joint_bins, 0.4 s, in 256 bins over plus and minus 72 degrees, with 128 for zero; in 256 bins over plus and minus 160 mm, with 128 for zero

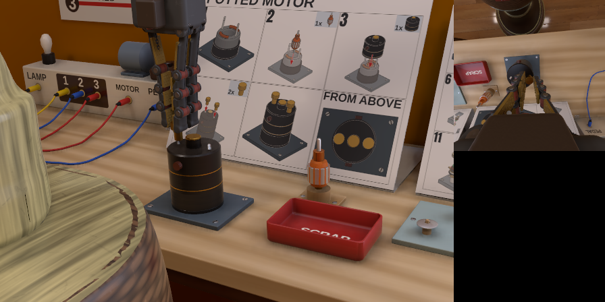R joints -9 -3 37 113 0 33 -169, 435 66 140, -1 0 -100, 4 100 0, 18. Torso joints 265. Camera -253 -459 411, 78 51 -36, 53 -85 -5

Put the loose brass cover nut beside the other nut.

127 127 126 128 128 131 145 26 128
